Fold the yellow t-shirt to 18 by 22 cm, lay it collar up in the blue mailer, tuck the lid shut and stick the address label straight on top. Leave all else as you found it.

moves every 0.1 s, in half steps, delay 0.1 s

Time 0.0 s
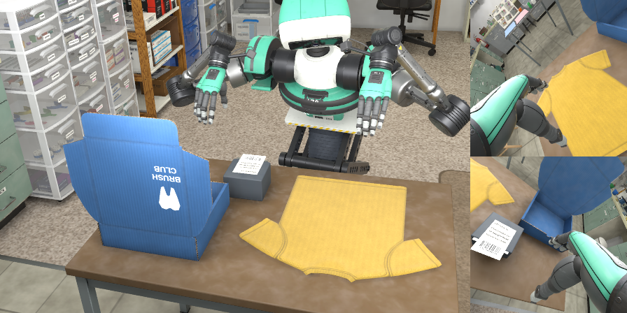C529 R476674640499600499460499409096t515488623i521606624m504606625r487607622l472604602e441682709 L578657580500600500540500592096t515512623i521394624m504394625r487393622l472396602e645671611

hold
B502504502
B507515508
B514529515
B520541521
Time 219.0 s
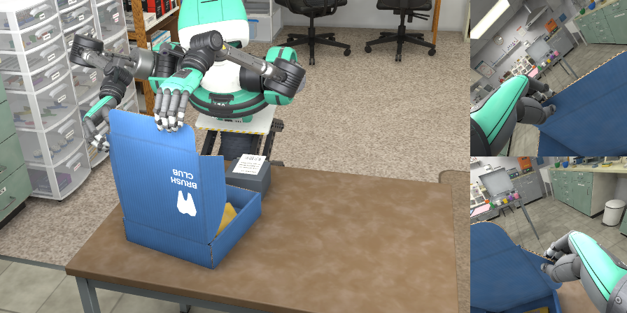C529 R410655560539564434414500449000t516541624i523553625m504552624r488552621l472551609e372632679 L456631530484593466541537583000t518455623i531444625m504442625r488439621l473433609e527638617

hold
hold
hold
Rm501489494r500495497 Lt506472485i499520491m501510495r500503499l501502500
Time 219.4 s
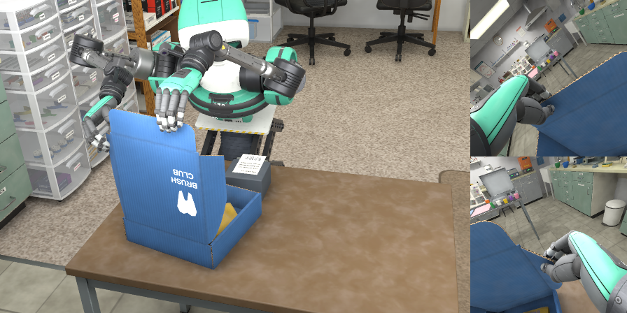C529 R410655560539564434414500449000t517541624i523553625m504552624r488552621l472551609e372632679 L455631530483593466542537583000t514454622i521443625m504442625r488439621l472434609e527638617

hold
R497500500 L501498502497498503500
R494498500500498500500t502533482m499490495r501496498 L500498503493498504500e523502496
R492498499 L498500504490498504500
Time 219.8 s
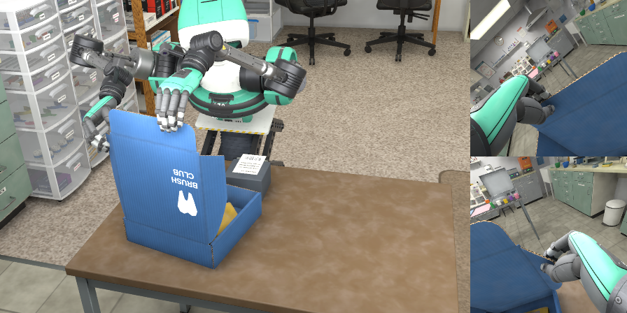C529 R410655560540564434414500448000t517541624i523553625m506552624r487551621l472551609e372632679 L455631530483592465541539582000t515454623i520443625m504442625r488439621l473434609e527639616

R489498499500498500500 L498498507488498505500
R486498499500498500500 L497498508487496506500
R487500498502496499500m501489494 L498500507485496507500
R487500498502496499500 L498500507484496509500
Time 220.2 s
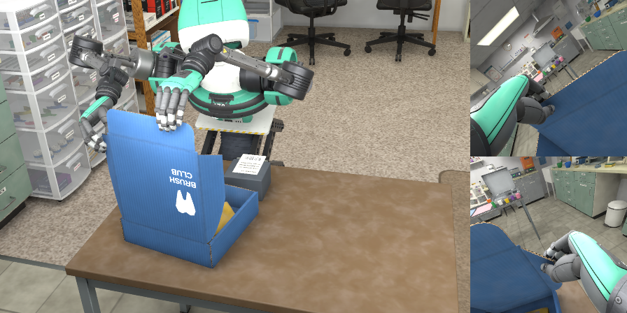C529 R408655559541564435416500446000t517541624i523553625m504552625r488552621l472551609e371633679 L454631531480588457538547579000t515454623i520443625m504442625r488439621l473434609e533640616

R486498499500496500500 L497500508484494509500
R485498497e497498508 L495500510484494509500
R483498499500496500500 L494500511481496509500
R485498497500496500500 L494500511481496509500
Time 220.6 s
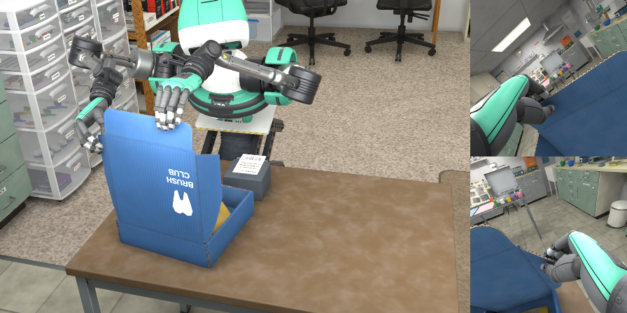C529 R406655558543564437417500444000t516541624i523553625m504552625r488552621l472551609e371634680 L453631533477582447533558574000t515454623i520443625m504442625r488439621l473434610e538643615

R483498496499496498500 L494502511481494509500t506473485l500503499
R483500496500496500500 L494502511479494510500
R482498497500496500500 L492502512479494510500
R485498497502496499500 L492502512479492510500
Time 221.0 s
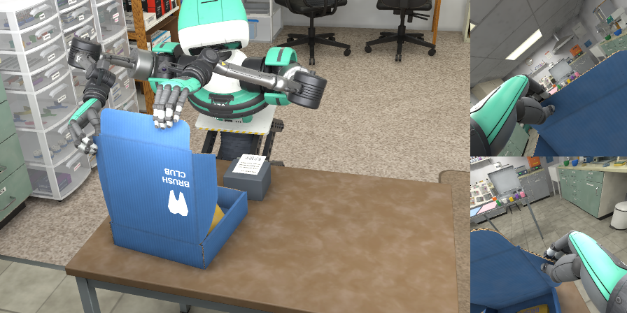C529 R402655557545564438419499441000t516541624i523552625m504553625r488552621l472551609e370635681 L451631535474572436528569567000t515454623i520443625m504442625r488439621l472433609e542647614

R485498497502496499500 L492504512480492507500
R485498497500496500500 L489506512480492507500e504512499
R485498497500494500500 L489506512480492507500
R485498497t503533483i497483492m501488493 L491504513478494508500
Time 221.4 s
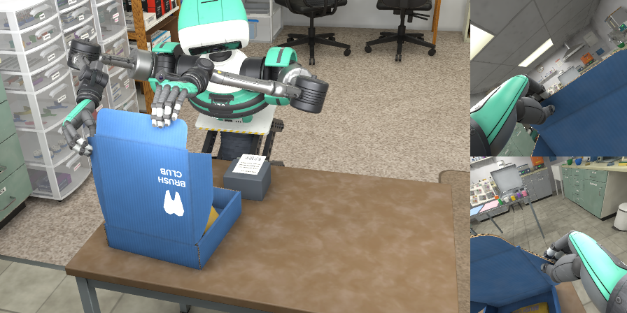C529 R399655556547565440421500438000t516541624i523553625m504553625r488552621l472551609e369636681 L449632537473562426521579558000t515455623i520443625m504442625r488438621l472433609e544650614

R485498497500496497500 L491506513480494507500
R486498496500496500500 L492506509480492507500
R486498496500496500500i502486494 L489506509480492507500
R487500498500496500500 L492508509481494506500
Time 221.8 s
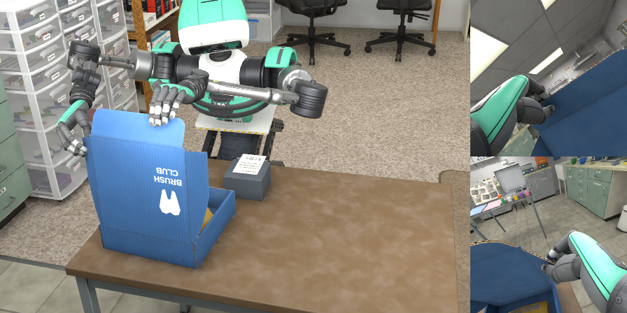C529 R396655555549564441423499436000t515540624i517552624m504552624r488552621l472551609e368637681 L447633539474550417515587547000t515454623i520443625m504442625r488438621l472433609e543654613

R487498498502496499500 L492506509482494507500
R490496498500496500500t502533482i497484492m501488493 L492506509482494507500
R490498498500496500500 L492508509483494504500
R490498498499496498500 L492508509484496503500t506474486r500504499
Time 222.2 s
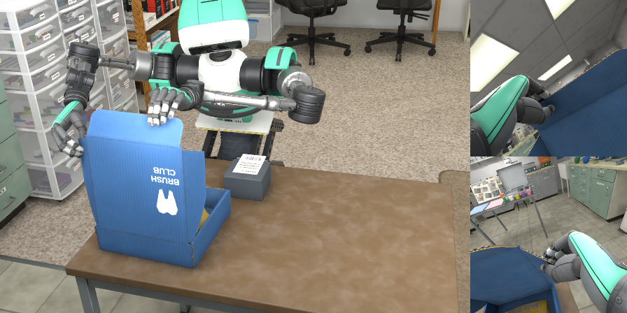C529 R394655555551565443425500433000t517540624i524552625m502552624r488552621l472551609e368638681 L446634541475539411511592537000t515454623i520443625m504442625r488438621l472433609e542658612

R490498498500496497500i496483492m503487492 L494506508485496505500
L495504507490496504500
Ri497484493m502487493
R498496501t503534482i501487494m499490495
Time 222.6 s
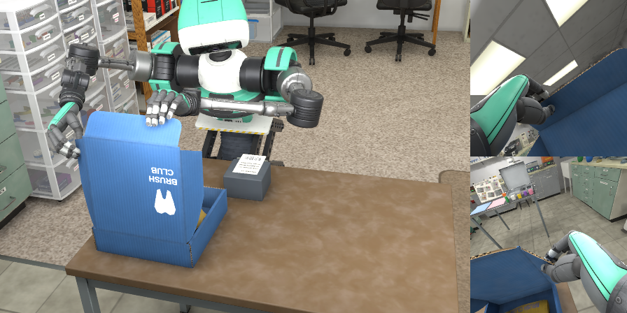C529 R392655554552564444427500432000t515540624i519552625m507552624r488551621l472551609e368640681 L445635542476532408509595531000t515454623i520443625m504442625r488439621l472433609e541660612

hold
Ri498485493m497491496
Rm499489494
Lr500505498
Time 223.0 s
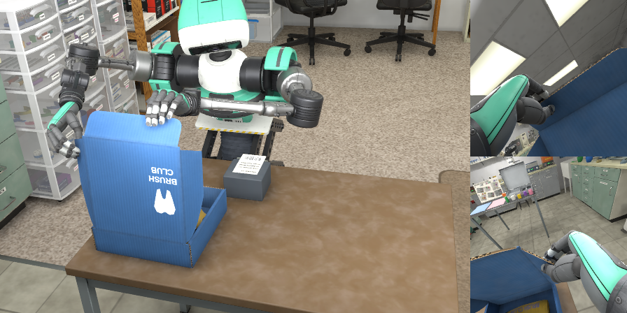C529 R392655554552564444427500432000t515540624i521552625m504552624r488552621l472551609e368640681 L445635542476532408509595531000t515454623i520443625m504442625r488439621l472433609e540660612

Rt504534482i499485493m501488493
Ri500486493m503487492
L501500502494498502500t505478489i500518492m500509495r500504498e500498500
Ri502487494m504486492 L503502503490500504500t505481491i500516493m500508496
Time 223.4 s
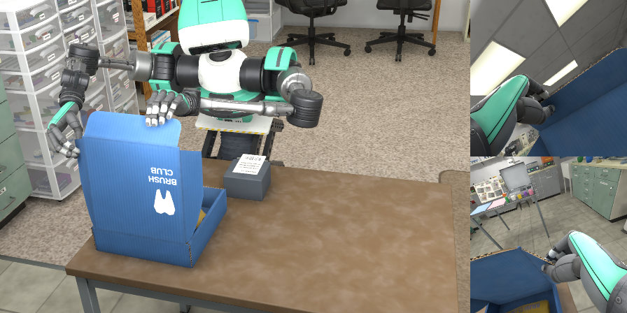C529 R392655554552564444427500432000t515540624i520552625m502552624r488551621l472551609e368640681 L444635542476532408509595530000t515454623i520443625m504442625r487439621l472433609e540660612

Ri498485493m503487493 L502504506487500506500t505483493i499515494r500503499
L502508506484500506500t504484493i498514494m501507496l501503500
L502510506481498506500t504485494m501507497
Rt505534482i502488495m503486492 L502510506481498506500t504486494i499513495m501506497
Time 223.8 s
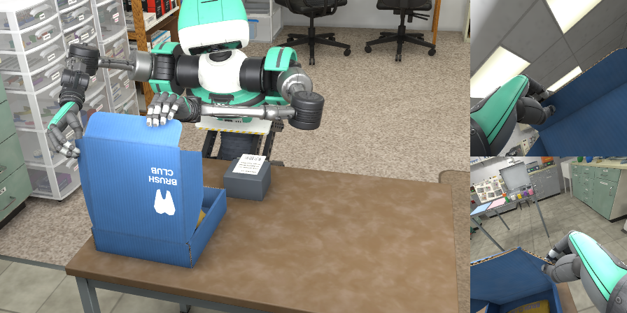C529 R392655554552564444427500432000t514540624i517552624m502552624r488551621l472551609e368640681 L445636543474522406506597521000t516455623i521443625m504442625r487439621l473433609e541662612

L501512507481500506500
L501514507480500507500l500502499
Rm500489494r500496498 L501518504480500507500t503487495i500513495
L500518503480500507500e494516500
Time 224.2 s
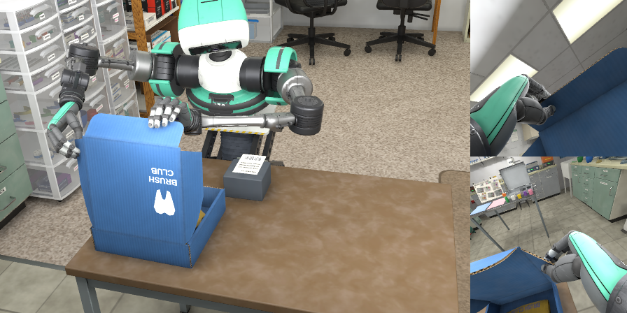C529 R392655554552564444427500432000t515540624i519552625m506552624r488552621l472551609e368640681 L445638544474509404502600508000t516455623i520443625m505442625r487439621l473434609e541666612

L498522501478500506500l500501500e492514499
R501498502 L500524500478500506500
R501498502500500500500 L500526497480500507500
L500528497482500507500
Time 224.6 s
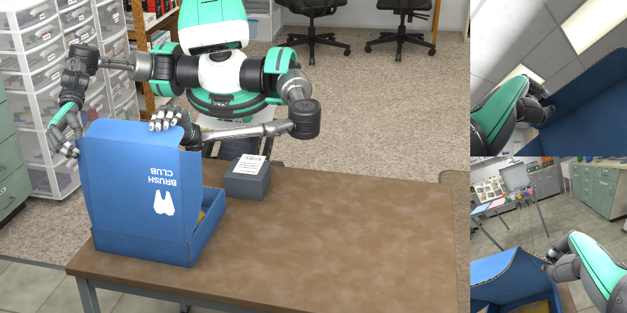C529 R392655554552564444427500432000t515540624i519553625m504552624r487551621l472551609e368640681 L445641545474493404498600493000t516455623i521442626m505442625r487439621l473434609e540669612

Ri501486494m501488493 L499530496484500506500
L498532491483498504500
L496530490485498505500
Rm496490495r501498499 L495530488487500503500
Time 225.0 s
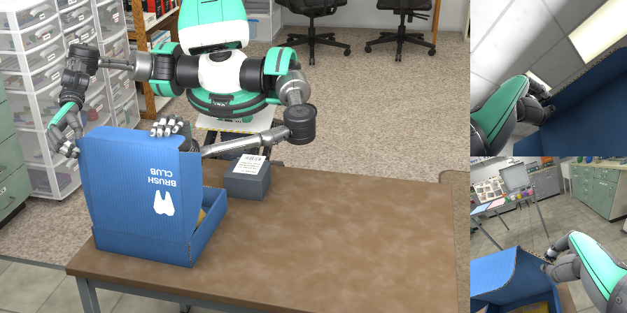C529 R392655554552564444427500432000t517540624i522552625m509552624r487551620l472551609e367640681 L445646544475479406494598480000t516455623i521442626m505442625r487440621l473435609e537673612

L496522490491500502500
Ri497485493m497489494 L498514494
Rm501488493 L499508498t501488495l500501500
hold
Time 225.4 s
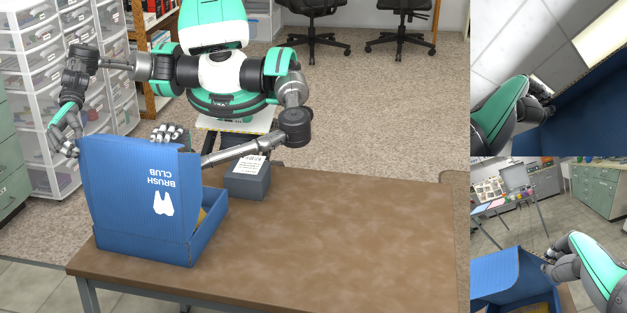C529 R392655554552564444427500432000t516540624i522553625m503552624r488551620l472551609e367640681 L445648543475473407493596474000t516455623i521442626m505442625r487441620l473435609e533676612

hold
Rm497489494
hold
hold
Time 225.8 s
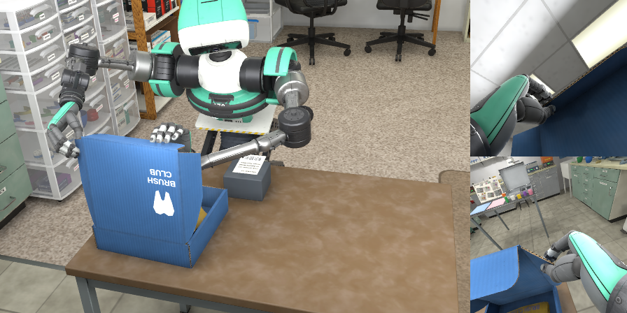C529 R392655554552564444427500432000t516540624i522553625m507552624r488551620l472551609e367640681 L445648543475473407493596474000t516455623i521442626m505442625r487441620l473436609e533676612

L501492504509500498500t501494498i499507498m500503499
L502480509515500495500t501500500i500501500m500501500
L502474511519500494500t500501500i500499500m500499500r500499500l500499500e526478499
L502476511520500493500t500501500i500498500m500498500r500498500l500498500
